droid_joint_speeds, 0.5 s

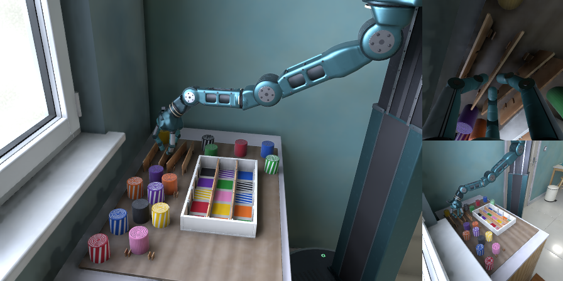R joints 34 51 35 10 -39 166, 620 -350 60, 11 -5 -99, -89 43 -12, 20, tips 0 -18 152, 15 9 153, -17 10 152. Torso joints 670. Base. Camera 817 807 707, -27 -84 -46, -96 29 3

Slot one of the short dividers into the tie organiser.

[0.00, 0.08, -0.24, 0.04, 0.16, -0.05, 0.99, 0.000, 0.015, 0.000, -0.014, -0.008, -0.001, 0.013, -0.008, 0.000, 0.000, 0.000, 0.000, 0.000]
